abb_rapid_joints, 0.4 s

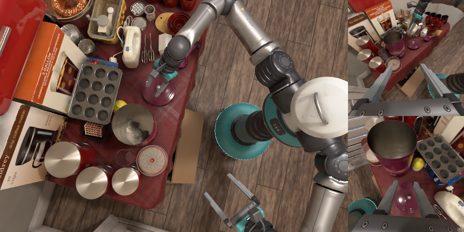R joints 112 93 -97 119 -93 72 15, 402 -357 217, 53 10 -84, 21 -98 2, 43. L joints 78 43 -34 108 -71 90 -17, 382 52 368, 14 -74 -66, -99 -12 -7, 80. Torso joints 139. Camera 447 -111 1100, -7 -13 -99, -87 50 0
T_ROB_R: MoveAbsJ [112.0,92.7,-97.2,118.7,-93.0,71.9,14.5], vmax, fine, tool0;
T_ROB_R: g_MoveTo 43.4;
T_ROB_L: MoveAbsJ [77.9,43.3,-34.5,107.5,-71.0,89.7,-16.6], vmax, fine, tool0;
T_ROB_L: g_MoveTo 80.0;
Set_torso [139.1];

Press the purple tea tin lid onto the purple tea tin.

T_ROB_R: MoveAbsJ [108.6,106.7,-111.1,129.2,-111.9,55.7,25.4], vmax, fine, tool0;
T_ROB_L: MoveAbsJ [77.7,43.4,-34.5,107.7,-71.1,89.6,-16.6], vmax, fine, tool0;
Set_torso [139.9];
